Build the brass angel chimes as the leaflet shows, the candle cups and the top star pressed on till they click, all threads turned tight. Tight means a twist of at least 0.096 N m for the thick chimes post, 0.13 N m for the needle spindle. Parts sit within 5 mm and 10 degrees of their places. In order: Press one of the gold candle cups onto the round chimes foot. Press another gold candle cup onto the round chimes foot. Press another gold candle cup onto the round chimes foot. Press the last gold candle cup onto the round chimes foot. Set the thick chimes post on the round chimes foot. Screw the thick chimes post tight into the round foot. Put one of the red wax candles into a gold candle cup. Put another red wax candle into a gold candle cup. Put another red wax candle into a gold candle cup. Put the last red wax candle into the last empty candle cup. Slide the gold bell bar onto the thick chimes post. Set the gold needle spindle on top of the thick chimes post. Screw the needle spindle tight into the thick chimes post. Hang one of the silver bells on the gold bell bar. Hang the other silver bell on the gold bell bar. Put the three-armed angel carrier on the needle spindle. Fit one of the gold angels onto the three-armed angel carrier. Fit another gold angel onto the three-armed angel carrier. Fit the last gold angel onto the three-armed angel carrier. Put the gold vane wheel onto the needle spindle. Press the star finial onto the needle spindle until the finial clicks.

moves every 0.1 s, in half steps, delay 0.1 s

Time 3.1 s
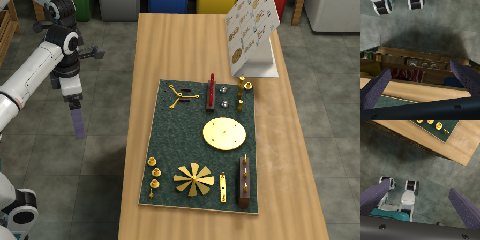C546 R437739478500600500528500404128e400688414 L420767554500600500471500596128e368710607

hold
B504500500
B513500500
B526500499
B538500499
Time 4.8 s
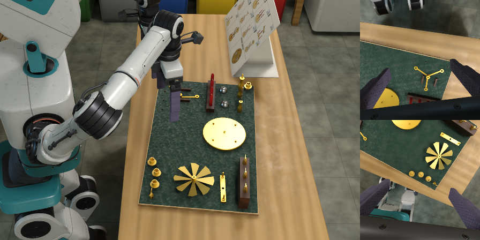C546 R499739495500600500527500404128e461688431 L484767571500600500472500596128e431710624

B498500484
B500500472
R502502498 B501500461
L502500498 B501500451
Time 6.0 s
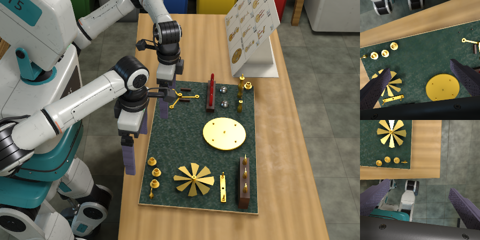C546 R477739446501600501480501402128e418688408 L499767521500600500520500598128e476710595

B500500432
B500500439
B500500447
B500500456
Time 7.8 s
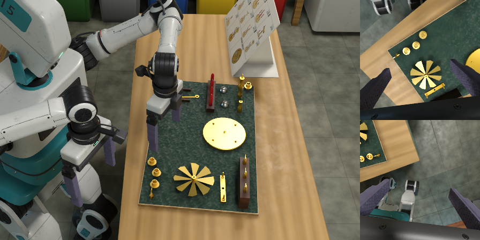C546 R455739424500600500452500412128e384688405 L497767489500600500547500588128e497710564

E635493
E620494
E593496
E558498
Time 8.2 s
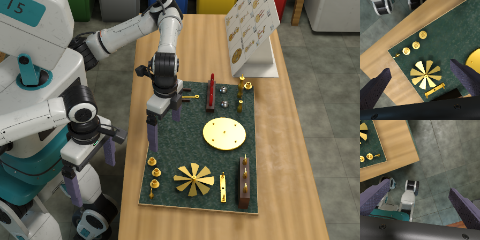C546 R455739424500600500452500412128e384688405 L497767489500600500547500588128e497710564

hold
hold
hold
hold
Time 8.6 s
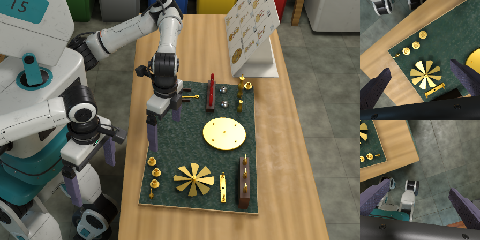C546 R455739424501600500452500412128e384688405 L497767489500600500547500588128e497710564

hold
hold
L497512497498476499460
L493526491496450499460
L490540488496426500460
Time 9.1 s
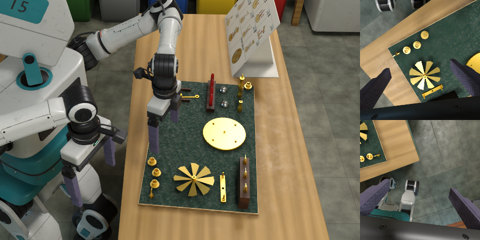C546 R455739424501600500452500412128e384688405 L497768489500600499536501593128e497710564

L489550483493408502500e497496501
L487554482493398502460e496492500
L487554482492396504460e497492497
L487554482490396505460e498494495
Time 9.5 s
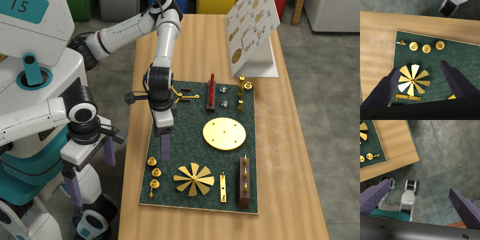C546 R455739424500600500452500412128e384688405 L494779485502600495468505595088e497709563

L486554482490394505460e496494492
L486554482491394507467e498496489
L487554482490396509500e497494484
L487554482490398509500
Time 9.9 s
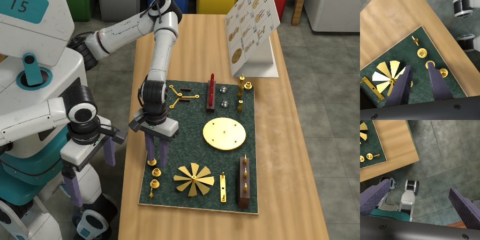C546 R455739424500600500452500412128e384688405 L491791481503599490410507543034e496708561

L487550482490402509500
L490540488491422507500
L495528492493444506500
L498514495496470505500
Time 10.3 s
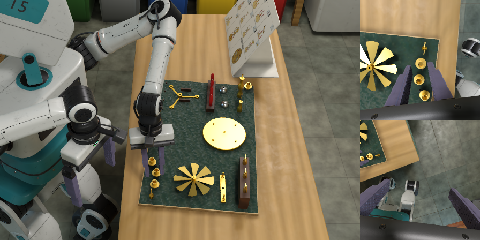C546 R455739424500600500452500412128e384687405 L489801478504599487401502485034e496707557

L498504499
hold
L500498500
hold
hold
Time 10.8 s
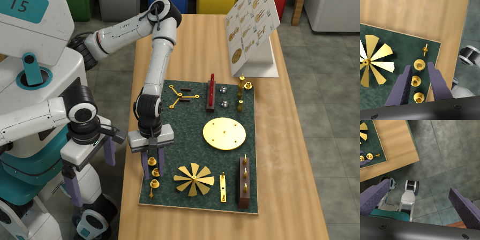C546 R455739424500600500452500412128e384687405 L488802478504599485404500472034e496707556

L501520498
L503538497e503508482
L503542497e503508480
L501534498e504510484
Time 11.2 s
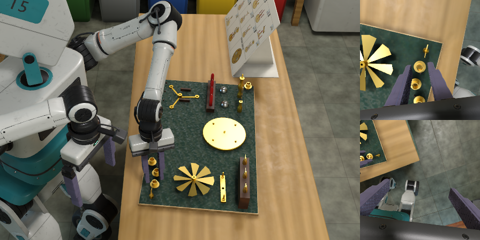C546 R455739424500600500452500412128e384688405 L489808477504599486404500472034e496708554

L500520500e503508493
Le501504498
hold
L500498500500498500466
hold
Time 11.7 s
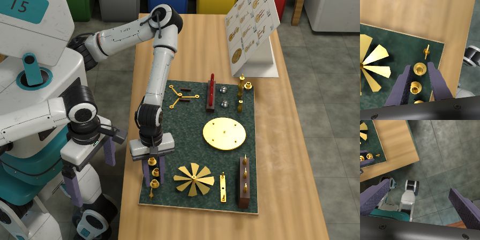C546 R455739424500600500452500412128e384688405 L489811477504599486404500472034e497710553

hold
hold
hold
hold
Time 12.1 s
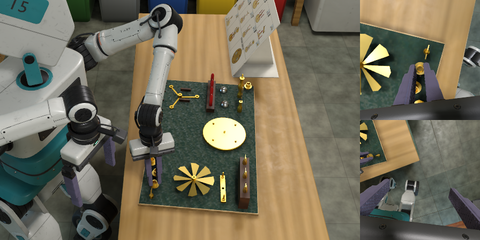C546 R455739424501600500452500412128e384688405 L489811477504599486404500472017e497709553

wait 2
L501474503
L508446507500498500500
L536434524500490500500
L565438544502482501500
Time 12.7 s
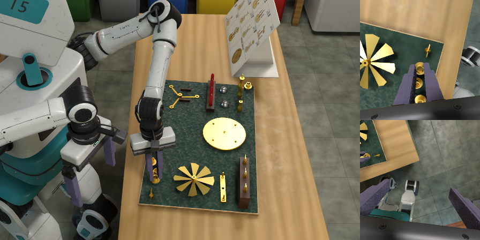C546 R455739424501600500452500412128e384688405 L490804478504599486405500470017e496707555

L587452558502476501500
L597470566502472501500
L600484570501472498500
L602492570501472498500e505530555
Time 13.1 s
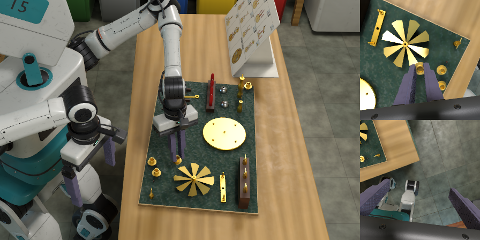C546 R455739424501600500452500412128e384688405 L510794491506599487412499453017e495708570

L604500569501472498500e507534545
L602510568503470499500e511546538
L601520568501470498500
L601528568501472498500
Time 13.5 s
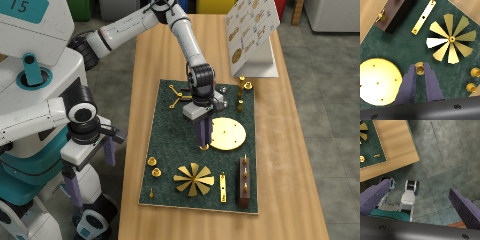C546 R455739424501600500452500412128e384688405 L532795506509599489424500435017e497716581

L599530565501474498500
L593530560501474498500e510536508
L572526548499478497500e508532507
L551520536499486497500
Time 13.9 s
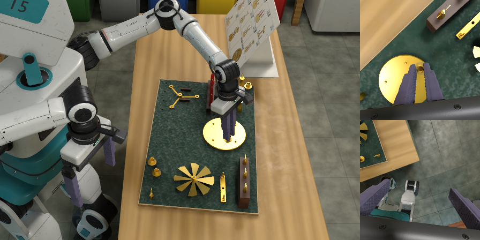C546 R455739424501600500452500412128e384687405 L553802520511599491439500421017e499724584

L526508516
L507502503500498500500
hold
hold
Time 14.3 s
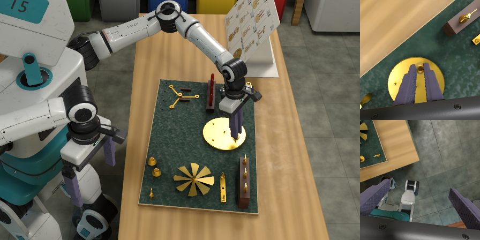C546 R455739424501600500452500412128e384688405 L558803523512599491442500418017e500726584

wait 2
L505508504501498498500
L508518507
L507524505500498500500
L502522501
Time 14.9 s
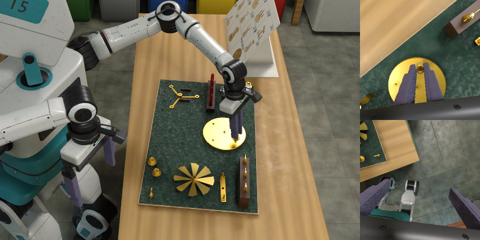C546 R455739424501600500452500412128e384688405 L559805524513599491443500418017e500727584

L500520500
L498522499
L500532500
L497540501
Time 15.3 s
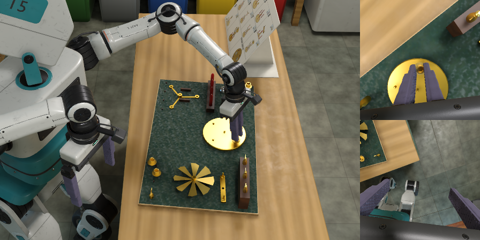C546 R454739424501600500452500412128e384687405 L559808524514599491443500418017e500728584

L498540499
hold
hold
hold
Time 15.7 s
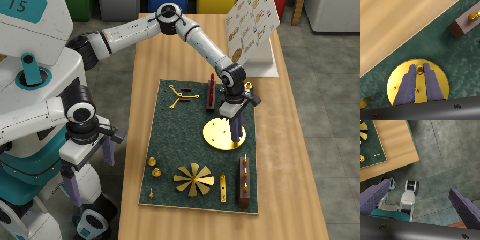C546 R454739424501600500452500412128e384688405 L559809524514599491444501417017e501729584

L498512499499500502500
L498498499500500500500
L499496497
hold
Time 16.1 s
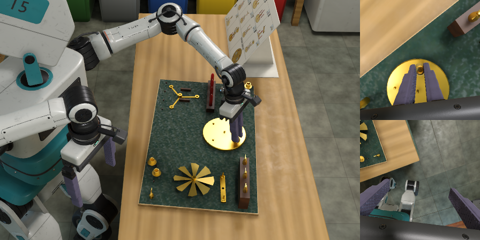C546 R455739424500600500452500412128e384688405 L559809524514599491444501417017e500729585

L499494497
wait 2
L499498497
L499500497500500500513
hold
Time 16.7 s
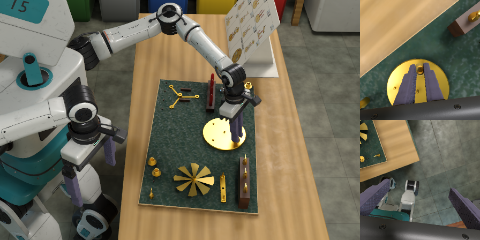C546 R455739424500600500452500412128e384688405 L559809524514599491444501417017e500729585

hold
hold
L501496503
L502476505
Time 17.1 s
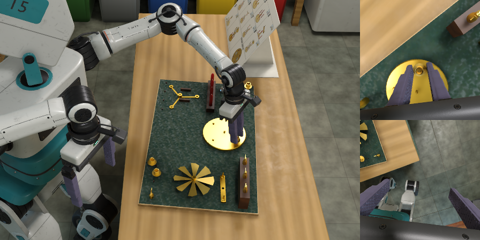C546 R455739424501600500452500412128e384688405 L559809523514599491444501417030e500729584

L511454511500496500505
L540460536501484498500
L570480565501472498500
L585498581500468500500
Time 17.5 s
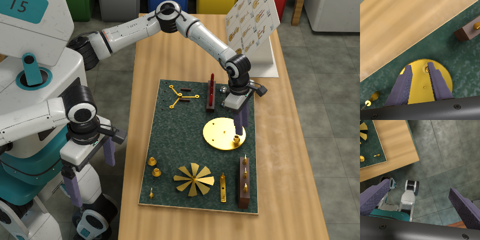C546 R455739424501600500452500412128e384688405 L565802529516598492450501413035e500727585

L585504586501466498500
L579504592501464496500e511514476
L566504602501462496500e506512483
L543504612502460494500
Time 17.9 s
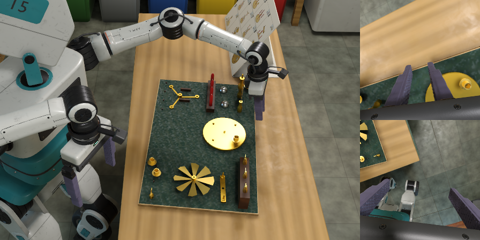C546 R455739424501600500452500412128e384688405 L581802545517598496472501404035e502731581

L519504620502458494500
L495504622500460494500e474510574
L477504617500464494500
L468502614500466496500
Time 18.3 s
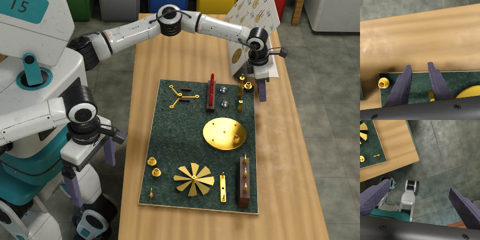C546 R455739424501600500452500412128e384688405 L586803571521598502502502400035e500733588

L462502606500468496500
L469504582500476496500e459518564
L478502558499484497500
L489502530500490500500
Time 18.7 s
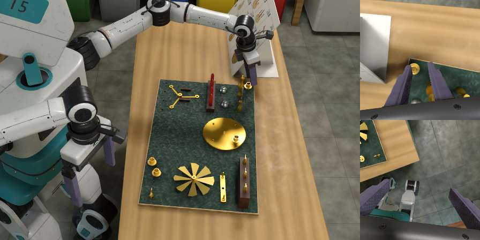C546 R455739424500600500452500412128e384688405 L579804594524597506526500403035e490735606

hold
L500500500
hold
L500504500
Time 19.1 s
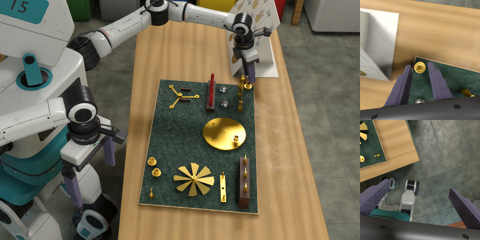C546 R455739424500600500452500412128e384688405 L578804597523597507528500404035e489736608

L500520500
L499536502
L499542502
L500534500
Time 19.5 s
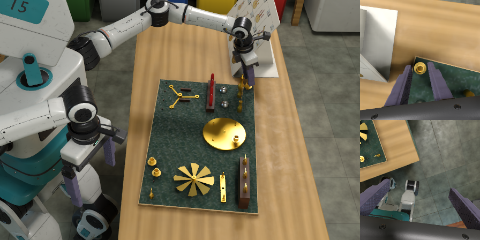C546 R455739424501600500452500412128e384688405 L578808597523597508528501404035e489737608

L500518500
L500506500
hold
L500500500500502500466
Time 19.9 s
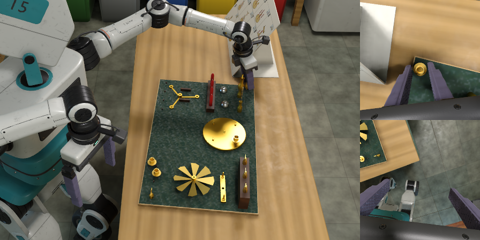C546 R455739424501600500452500412128e384688405 L578813597523597507528501404035e489739608

hold
hold
hold
hold
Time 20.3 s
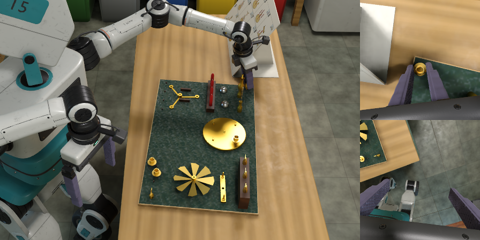C546 R455739424501600500452500412128e384688405 L578812597523597507528501404018e489739608

hold
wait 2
L501476496
L508456486500502500500
L522462448500508500500
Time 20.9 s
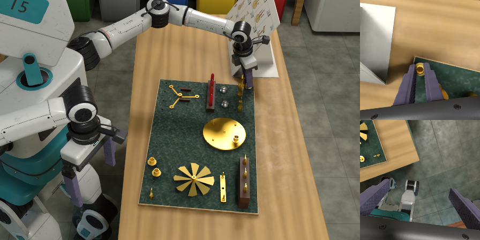C546 R455739424500600500452500412128e384688405 L578811597523597507528500404017e489738608

L536480415500512500500
L543492397502516501500
L538498393500518500500
L516500390500520500500
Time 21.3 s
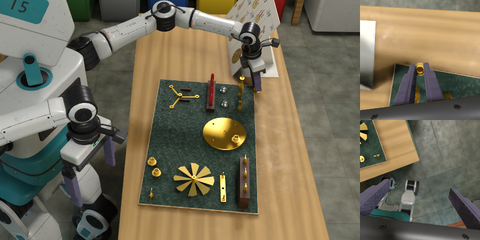C546 R455739424500600500452500412128e384688405 L585805581523597505520501402017e496736597

L488500391501520498500
L451498403501520498500e491482514
L423498420498518499500e480480537
L409498436497518501500
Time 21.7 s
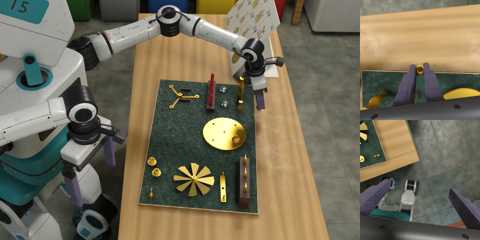C546 R455739424500600500452500412128e384688405 L582805558525597503505502400017e499734591

L410500445497516501500
L426500457499512502500
L449500472499508502500
L473500488
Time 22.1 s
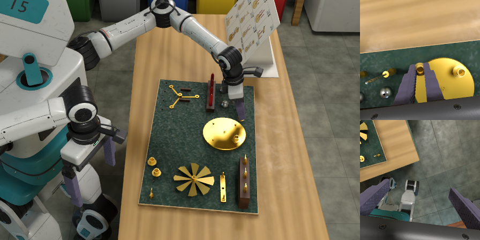C546 R455739424500600500452500412128e384688405 L564805546526597499493501400017e494732599

L491500496
hold
hold
L500512500
